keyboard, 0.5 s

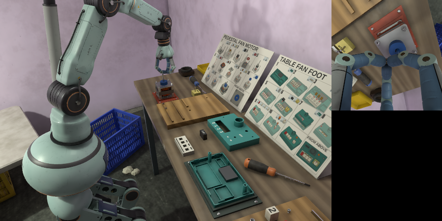R -40 489 1235, 1 100 -1, -71 1 70, 4, tips 0 -10 132, 8 5 132, -9 5 133. Base. Camera 633, -5 50 87, 100 9 0

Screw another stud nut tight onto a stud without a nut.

> f23 w49 q7 x4 middle 0 -1 0
